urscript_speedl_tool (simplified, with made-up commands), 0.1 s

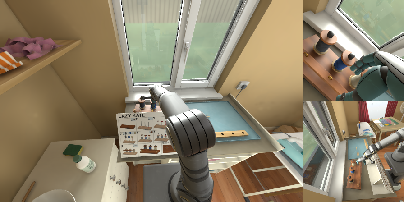R 18 513 498, -3 100 -8, 10 8 99, 54, tips 13 6 105, 18 73 106, 4 73 105. Base. Camera 717, 0 69 72, 100 0 0

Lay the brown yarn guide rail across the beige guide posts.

speedl(in_tool([-0.003, -0.009, -0.004, 0.00, 0.00, 0.00]), a=5)
rq_move(68)
set_thumb([0.000, 0.000, 0.000])
set_index([0.000, 0.000, 0.000])
set_middle([0.000, 0.000, 0.000])
set_base([0.000, 0.000, 0.00])
